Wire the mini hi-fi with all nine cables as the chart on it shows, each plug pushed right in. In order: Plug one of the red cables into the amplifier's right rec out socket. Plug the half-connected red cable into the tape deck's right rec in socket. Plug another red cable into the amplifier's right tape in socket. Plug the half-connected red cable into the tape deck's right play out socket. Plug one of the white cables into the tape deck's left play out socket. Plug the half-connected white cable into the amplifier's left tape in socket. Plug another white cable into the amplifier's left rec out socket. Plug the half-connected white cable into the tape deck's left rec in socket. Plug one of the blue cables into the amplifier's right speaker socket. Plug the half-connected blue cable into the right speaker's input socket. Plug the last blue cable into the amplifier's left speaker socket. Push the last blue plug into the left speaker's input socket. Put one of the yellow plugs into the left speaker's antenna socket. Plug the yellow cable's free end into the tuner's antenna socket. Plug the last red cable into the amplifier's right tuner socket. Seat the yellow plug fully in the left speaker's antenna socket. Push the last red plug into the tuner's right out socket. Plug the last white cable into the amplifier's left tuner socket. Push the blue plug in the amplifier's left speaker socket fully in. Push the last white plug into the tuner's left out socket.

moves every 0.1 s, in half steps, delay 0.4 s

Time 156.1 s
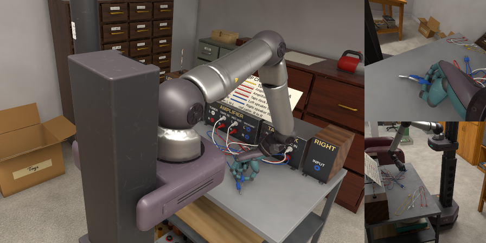C528 R571669473490597476407500537002t519534606i519556609m507545563r489543556l478542551e567544459

R442464483500584500500
R455474495499584501500
R468482508500584503500
R479488513500570500500
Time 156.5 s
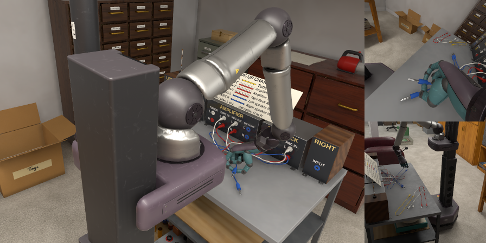C528 R561658470483597481425500566002t518534607i520557609m507545562r490543556l478542551e565529453

R489492509500546500500t500508496m500500501
Rt500507496
hold
hold
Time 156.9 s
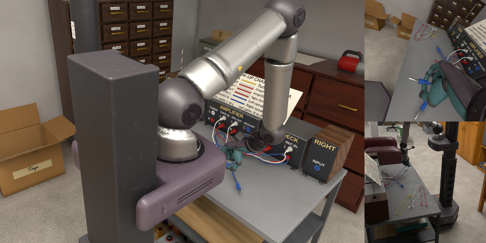C528 R554654470476597491462500593002t518534606i519557609m507545562r490543556l478542551e568520443

hold
hold
R499498510500526500500
R498498523501552501500
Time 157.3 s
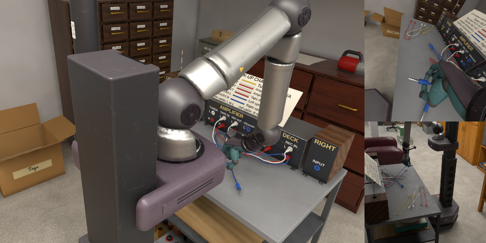C528 R553654471475597494476500597002t518533607i519557609m507545563r490543556l478542551e569518439

R498496534501574501500
R502498538500582500500
R505500541500584500500t501508496
R510502545499586499500
R512504548499586499500t501510494i502487492
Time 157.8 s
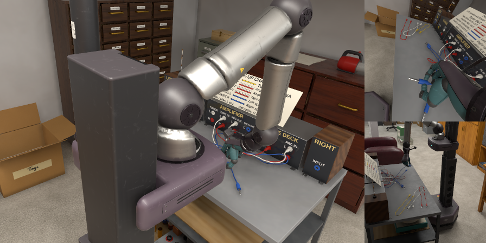C528 R553654473474597497486500599002t518533607i519556609m507545563r490543556l478542551e570518437

R515504551499586499500t501512494i502485491
R518504553499586499500t501514493i503484490
R520504555500586497500t501515492i504483489
R520506558501586499500t502517490i504482487
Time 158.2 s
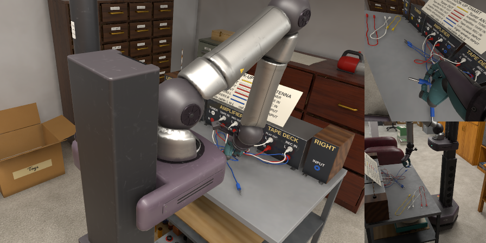C528 R553653479474596507525499597002t518533607i519556609m507545563r490543556l478542551e568518440

R521506559501586499500t501517490i504482488
R521506562501586499500
R521506565501586499500
R521506565501586499500
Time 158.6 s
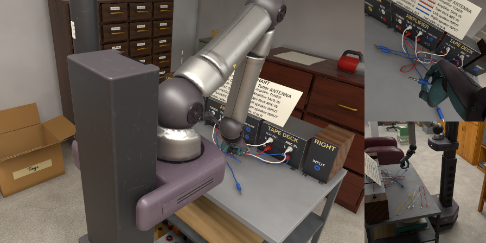C528 R556654489481596518570500571002t519533607i519556609m507545563r490543556l478542551e557518454

R520508569501584499500e405526556
R522508570501584499500e450536541
R522512573501584501500e488548530
R526514572501584501500e518562525
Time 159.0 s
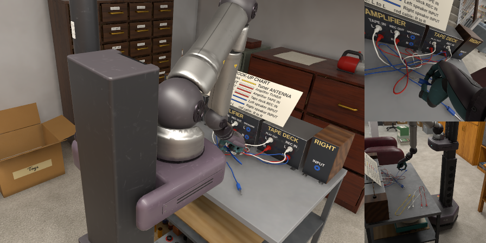C528 R560656498490597524593500538002t519534606i518556609m507545563r490543556l478542551e541520466

R526520572500584503500e529576525
R529522571500582503500e530590526
R530526570500576503500
R533528564500564503500
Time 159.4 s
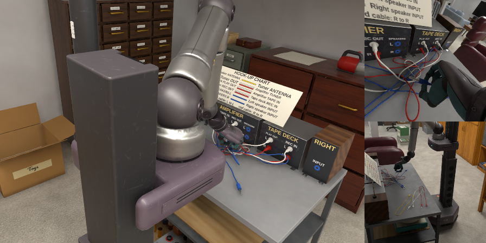C528 R565657511505596527599499487002t519534606i518556609m507545563r490543556l478542551e531524473

R534530557500550503500
R531526543501532501500
R523520528
R514510514
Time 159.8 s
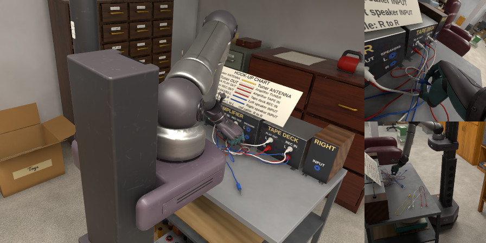C528 R570661523515596522584499446002t519534606i518556609m507545563r490543556l478542551e535537477

R507504507t501516491i504482489
R503500500500502500500t500511494i503486492m500500499
R501500499t499508496i502489494
Ri502489494
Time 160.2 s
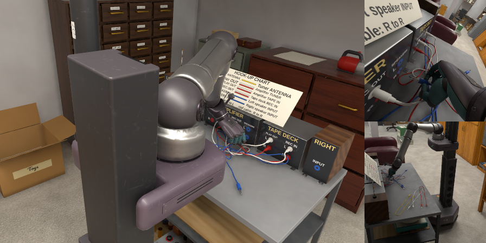C528 R575665530519597518570500428002t519534606i518556609m507545563r490543556l478542551e538551479

Rt500508496
hold
R501498499
R507498504500506500500
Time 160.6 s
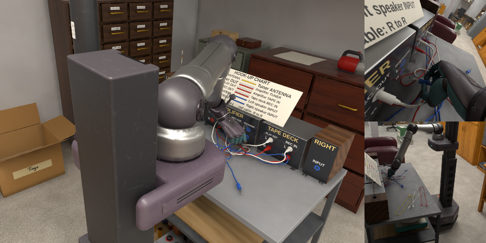C528 R576666531519597518569500427002t519533607i518556609m507545562r490543556l478542551e538553480

R513498510499514501500
R519500512499520501500
R520502514497522503500
R520500514499518501500
R519500512
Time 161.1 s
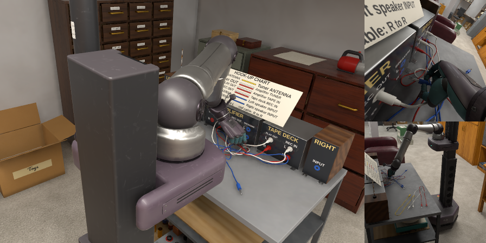C528 R576666532519597518568500427002t519533607i518556609m507545562r490543556l478542551e538554480

R519498512
R520498514
R514498511501500501500
hold
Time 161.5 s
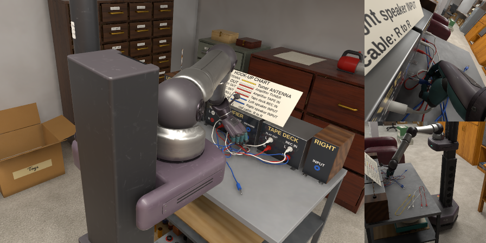C528 R579666534520597515560500420003t519533607i518556609m507545562r490543556l478542551e539561480

hold
hold
hold
R507498504
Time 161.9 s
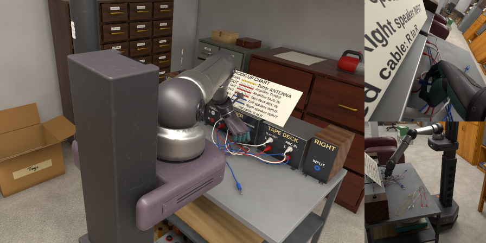C528 R582666536520597514558500419003t519533607i518556609m507545562r490543556l478542551e539565480

R512498508
R514498511t500509495i503488493m500500501
R514496511t500511494i503487492
R513496512t500513493i503485491
R513494512t501514492i504484489
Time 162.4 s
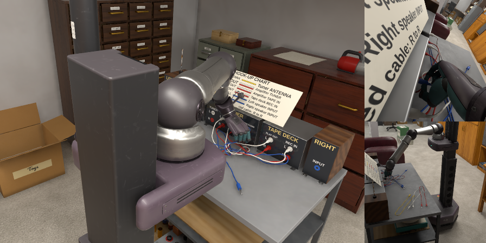C528 R583666537519597514558500419002t519533607i518556609m507545562r490543556l478542551e539566480

R517494517t502516491i504482488
R520494519t503517491i505481487
R517494517
R512494511i504481487
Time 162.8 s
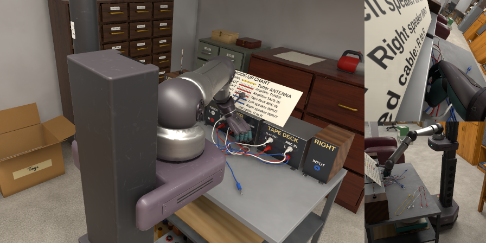C528 R584667539519597514558500419002t518534606i518556609m507545563r490543556l478542551e539570480

hold
hold
hold
hold
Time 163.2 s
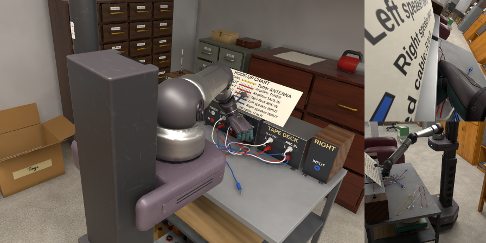C528 R586667541519597514558500419002t517534606i518556609m507545563r490543556l478542551e538575480

R501496501t502508496i502489494
R500496497t501500500i500499500
Rt500498500i500502500
R498498496t500495500i500503499
Rt500493500i499507498m500499503r500499502l500499501
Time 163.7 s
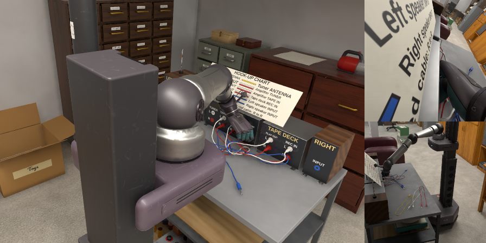C528 R587667541519597514558500419001t516534606i519556609m507545563r490543556l478542551e538576480

R494498492500498500500t501494500i499507498m500499507r501496504l501497503
R485496483503490497500t502500500i500503499m500498507r500499505l500499504
R475496474503480494500m500500506r500499503l501499503
R468494467506474494500t501503500m500500504r500501504l500501504
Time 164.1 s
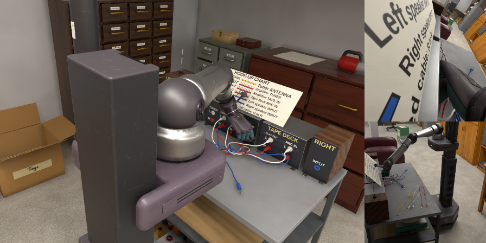C528 R587667541520597515558500419004t516533606i518559610m507545563r490543556l478542551e538574480

R475494471504480496500m499500503l501499504e496428502
R485496481503488497500r500501503l501499504
Rm500500501r500500502
Rl500500501
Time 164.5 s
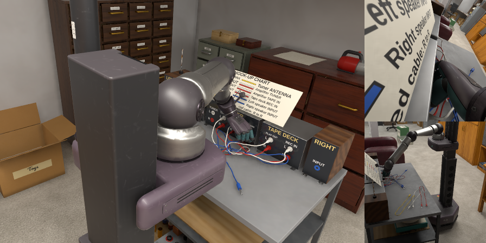C528 R585667540520597516562500421011t517528606i518565608m507543571r490541560l478540555e539568480

Rr500499501
Rr500499501
hold
Rt500499500i500501500
